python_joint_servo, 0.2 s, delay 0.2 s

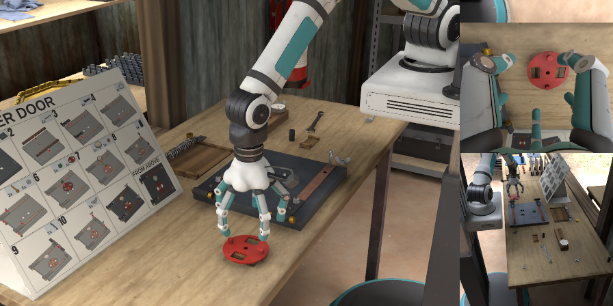R joints -70 50 86 0 44 34, 270 570 76, 0 0 -100, 81 59 0, 114, tips 0 -65 146, 62 -20 147, 38 53 147, -38 53 147, -63 -20 147. Torso joints 788. Base. Camera -212 1397 704, 48 -76 -44, -85 -52 -3
arm.servo_j([-1.217, 0.870, 1.503, -0.001, 0.767, 0.589])
arm.gripper.move(0.114)
arm.move_thumb(0.000, -0.065, 0.146)
arm.move_index(0.062, -0.020, 0.147)
arm.move_middle(0.038, 0.053, 0.147)
arm.move_ring(-0.038, 0.053, 0.147)
arm.move_little(-0.063, -0.020, 0.147)
torso.move(0.788)
base.move(0.000, 0.000, 0.000)

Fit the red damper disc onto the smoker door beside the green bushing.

arm.servo_j([-1.237, 0.920, 1.418, -0.008, 0.796, 0.605])
arm.gripper.move(0.115)
arm.move_thumb(0.000, -0.065, 0.147)
arm.move_ring(-0.039, 0.053, 0.146)
arm.move_little(-0.062, -0.021, 0.147)
